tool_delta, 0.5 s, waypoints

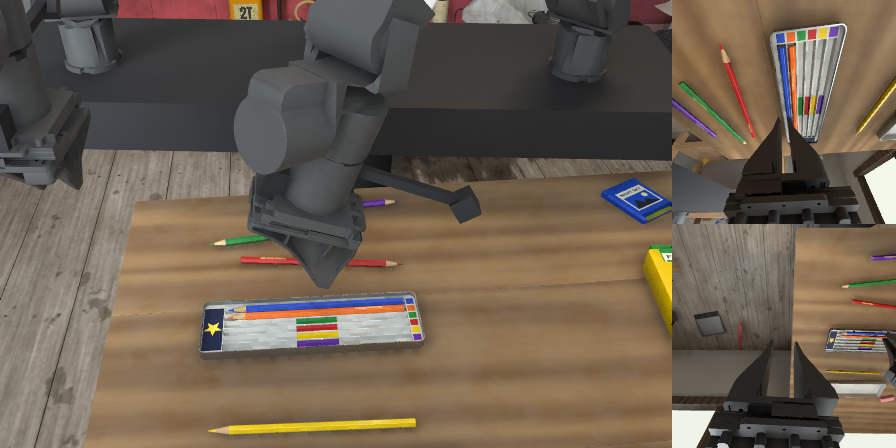R -248 352 502, -1 100 -1, 100 1 0, 28. L -9 455 483, -35 94 0, 6 2 -100, 9. Camera 498, 0 63 78, 100 0 0

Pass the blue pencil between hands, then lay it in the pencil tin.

R500500500500500500499 L496490416498500500500
